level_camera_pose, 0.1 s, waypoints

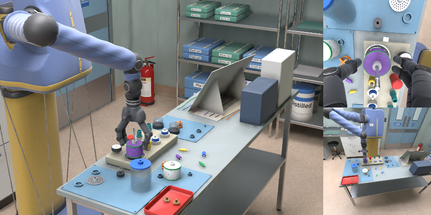R -119 983 1987, 0 100 0, -87 0 50, 85, tips 0 -54 177, 15 53 178, -15 53 178. Base. Camera 1052, 0 38 92, 100 0 0
R470746747500600500413500550085t500500500i500500500m500500500 B500500500

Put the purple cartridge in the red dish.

R470745747500600500413500550085t500502500i500498500m500498500 B500499500
